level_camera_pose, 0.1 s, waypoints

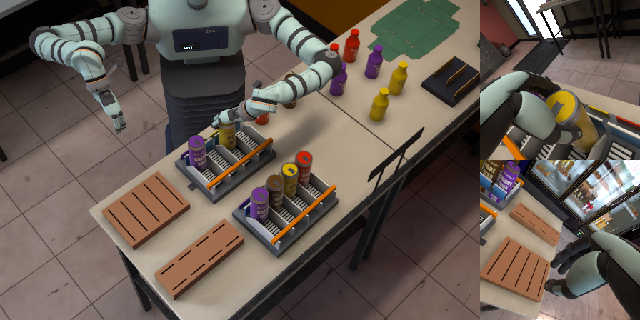R -340 1208 953, 0 100 0, 47 0 -88, 17, tips 10 25 104, 18 54 106, 3 55 105. L -38 1359 1071, -6 95 31, 98 0 20, 47, tips 13 -13 105, 20 -71 105, 5 -73 105. Base. Camera 1511, 0 82 57, 100 0 0
R415802488500600500547500412017t500500500i500500500m500500500 L491840518494595531598500520047t500500500i500500500m500500500 B500500500

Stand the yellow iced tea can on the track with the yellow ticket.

Rt501499500m500500499 L491840518494595531598500520062t500512500i500492500m500491500
